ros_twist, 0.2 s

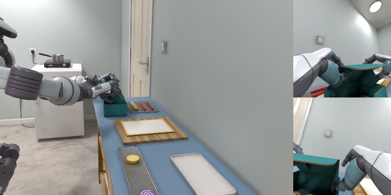R 805 -201 139, 73 32 -60, 68 -26 69, 40, tips 22 12 154, 22 92 154, 9 54 93. L 837 -8 152, 20 -86 -48, -62 26 -74, 1, tips 26 -47 151, 31 -69 153, 5 -67 155. Base. Camera 459 -1631 531, 35 90 -26, 94 -35 3

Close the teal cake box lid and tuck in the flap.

right_twist: {linear: {x: -0.084, y: -0.056, z: 0.096}, angular: {x: -0.38, y: 0.10, z: 0.16}}
right_gripper: {position: 0.033}
right_thumb: {thumb_x: 0.001, thumb_y: 0.025, thumb_z: -0.005}
right_index: {index_x: 0.000, index_y: 0.000, index_z: 0.000}
right_middle: {middle_x: 0.000, middle_y: 0.000, middle_z: 0.000}
left_twist: {linear: {x: 0.000, y: 0.000, z: 0.000}, angular: {x: 0.00, y: 0.00, z: 0.00}}
left_gripper: {position: 0.000}
left_thumb: {thumb_x: 0.000, thumb_y: 0.000, thumb_z: 0.000}
left_index: {index_x: 0.000, index_y: 0.000, index_z: 0.000}
left_middle: {middle_x: 0.000, middle_y: 0.000, middle_z: 0.000}
cmd_vel: {linear: {x: 0.000, y: 0.000}, angular: {z: 0.00}}
